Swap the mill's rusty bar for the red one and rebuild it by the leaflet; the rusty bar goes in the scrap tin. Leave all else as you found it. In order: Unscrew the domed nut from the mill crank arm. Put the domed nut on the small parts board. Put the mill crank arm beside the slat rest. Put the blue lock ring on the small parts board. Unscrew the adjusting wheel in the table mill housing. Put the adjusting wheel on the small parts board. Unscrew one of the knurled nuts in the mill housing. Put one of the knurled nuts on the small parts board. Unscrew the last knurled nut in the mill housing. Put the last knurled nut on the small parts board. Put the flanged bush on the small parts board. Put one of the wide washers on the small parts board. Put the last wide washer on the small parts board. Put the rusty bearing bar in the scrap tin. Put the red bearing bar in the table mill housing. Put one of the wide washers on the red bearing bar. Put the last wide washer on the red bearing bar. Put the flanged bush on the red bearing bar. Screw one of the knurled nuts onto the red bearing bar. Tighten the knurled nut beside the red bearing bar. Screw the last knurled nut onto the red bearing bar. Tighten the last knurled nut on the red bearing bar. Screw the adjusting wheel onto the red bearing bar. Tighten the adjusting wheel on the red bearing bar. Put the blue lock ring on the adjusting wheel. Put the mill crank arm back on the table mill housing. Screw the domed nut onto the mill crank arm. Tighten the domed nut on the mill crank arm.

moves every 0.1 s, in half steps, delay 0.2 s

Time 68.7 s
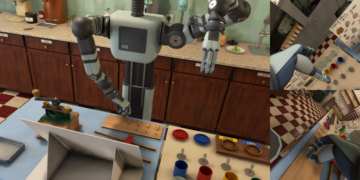C531 R497687498500600500597500474018t513524604i520556605m505553605r492536547e452573492 L568585440500600500525500597081t513510603i518411604m503411605r489410602e616551509

R498512501
hold
hold
hold
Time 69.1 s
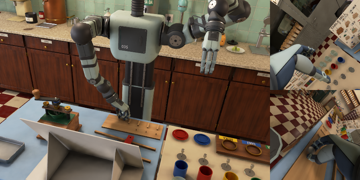C531 R497691498500600500597500474018t513524604i520556605m506553605r492536547e451579491 L567585439500600500525500597081t513510603i518411604m503411605r489410602e616551509

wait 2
Rt500508498i500495499m500497499
Rt500499500i500499500m500499500
Ri500501500m500501500
hold
Rt500500499i500502500m500502500
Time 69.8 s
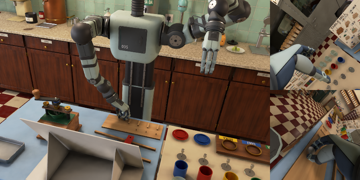C531 R497691498500600500597500474020t513522605i520556605m506553605r492536547e451579491 L567585440500600500525500597081t513510603i518411604m503411605r489410602e616551509

Rm500502500
Rt500496500i500505500m500506500
Rt500492500i500507500m500509500r500499504
Rt500494501
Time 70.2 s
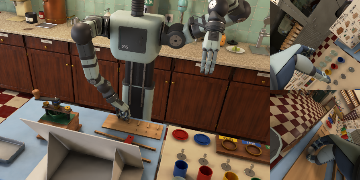C531 R497691498500600500597500474022t513522604i520558605m506555605r492536547e451579491 L567585440500600500525500597081t513510603i518411604m503411605r489410602e616551509

Ri500503500r500500505
Rt499499500i500499500r500499505
Ri500499500
R498488501r500499503
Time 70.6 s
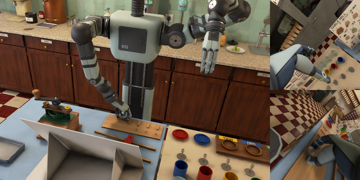C531 R497691498500600500597500474036t513515605i520565605m506563605r492535551e451579491 L567585440500600500525500597081t513510603i518411604m503411605r489410602e616551509

R498468501
R492446499500504500500
R478428496502510499500
R457422490503518497500
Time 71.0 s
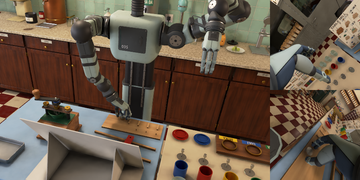C531 R497686498500600500597500474036t512515604i520564605m506564605r492534555e451572492 L567585439500600500525500597081t513510603i518411604m503411605r489410602e616551509

R432426483504530499500
R416430478504540499500
R415432476503546497500
R415434476503552497500
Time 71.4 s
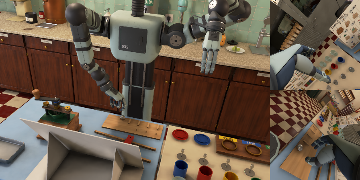C531 R485670495501600502590500457036t512515604i520564605m506564605r492534555e440555501 L568585440500600500525500597081t513510603i518411604m503411605r489410602e616551509

R415434476503558497500
R412438476503562497500
R409442476503562497500
R405448474502562496500
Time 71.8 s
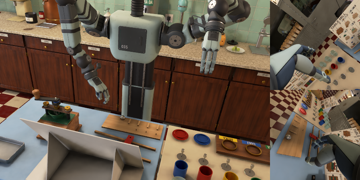C531 R469657490504600504570500429036t512515604i520564605m506564605r492534555e432544512 L567585440500600500525500597081t513510603i518411604m503411605r489410602e616551509

R403452474502562496500
R401458472502560496500
R398464472502558496500
R396474472500554497500
